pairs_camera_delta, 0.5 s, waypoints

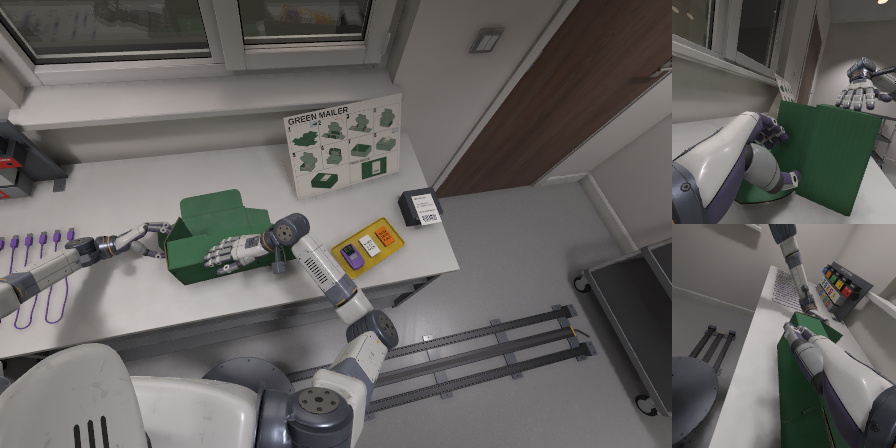R -258 131 930, -25 64 73, -97 -16 -19, 29, tips 55 104 74, 27 143 97, 5 153 102, -17 145 97, -40 123 85. L -506 66 1003, 82 39 43, -45 89 5, 49, tips 15 -15 125, 21 -78 125, 4 -79 125, -13 -80 121, -27 -82 109. Base. Camera 1793, 12 -43 -89

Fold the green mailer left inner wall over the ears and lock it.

R: position x=+1 y=+7 z=+10 rotation rx=-1.9 ry=+3.5 rz=-1.1 grip=-4 thumb thumb_x=+1 thumb_y=+0 thumb_z=+0 index index_x=+1 index_y=+0 index_z=+0 middle middle_x=-5 middle_y=-6 middle_z=+6 ring ring_x=-5 ring_y=-15 ring_z=+13 little little_x=+0 little_y=-1 little_z=+1 | L: position x=+21 y=+2 z=-4 rotation rx=-17.0 ry=-15.3 rz=+0.1 grip=+1 thumb thumb_x=+0 thumb_y=-1 thumb_z=+0 index index_x=+1 index_y=-3 index_z=+0 middle middle_x=+1 middle_y=+0 middle_z=+0 ring ring_x=+0 ring_y=-1 ring_z=+0 little little_x=+0 little_y=+0 little_z=+0 | base forward=+0 left=+0 turn_left=+0.0
